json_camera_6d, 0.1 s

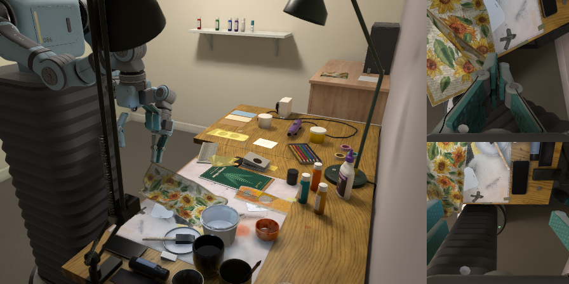R -197 -12 858, 0 91 41, -45 37 -81, 120. L -204 57 1144, -13 98 -14, -66 -19 -72, 1. Camera 670, 1 -91 -42
{"right": {"position": [-0.197, -0.012, 0.858], "rotation": [0.893, 0.190, -0.408, -0.450, 0.368, -0.814], "gripper": 0.120}, "left": {"position": [-0.204, 0.057, 1.144], "rotation": [0.737, 0.006, -0.676, -0.662, -0.192, -0.724], "gripper": 0.001}}

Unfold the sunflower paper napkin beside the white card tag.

{"right": {"position": [-0.197, -0.012, 0.858], "rotation": [0.893, 0.190, -0.408, -0.450, 0.368, -0.813], "gripper": 0.120}, "left": {"position": [-0.222, 0.063, 1.114], "rotation": [0.721, 0.018, -0.693, -0.653, -0.317, -0.688], "gripper": 0.000}}
